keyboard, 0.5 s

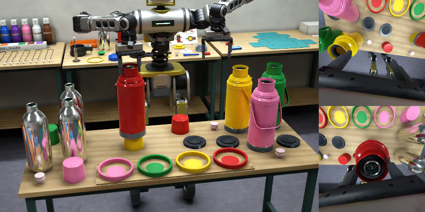R -137 585 1686, 0 100 -3, -93 -1 -37, 71. L 258 561 1808, 0 100 0, -100 0 -7, 110. Base. Camera 973, -1 41 91, 100 1 0

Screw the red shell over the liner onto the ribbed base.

R> f1 e51 x9
